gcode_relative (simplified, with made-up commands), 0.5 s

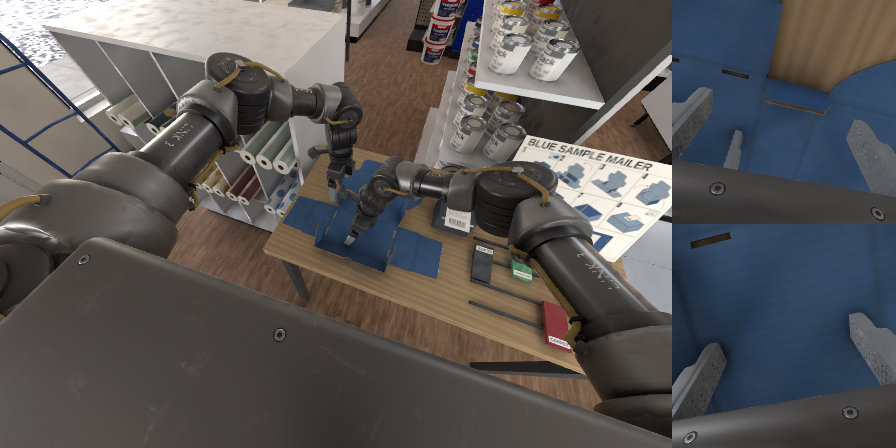R 512 89 17, 2 26 -97, 100 -6 0, 101. L 615 173 99, 0 0 -100, 100 -5 0, 110. Base. Camera 113 21 684, 50 17 -85, 31 -95 0

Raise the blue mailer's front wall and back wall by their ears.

T1 G91 G1 X0.0 Y0.0 Z0.0 A0.0 B0.0 C0.0 S102.0
T2 G91 G1 X2.8 Y-1.6 Z-41.6 A0.0 B-0.1 C-1.0 S109.9
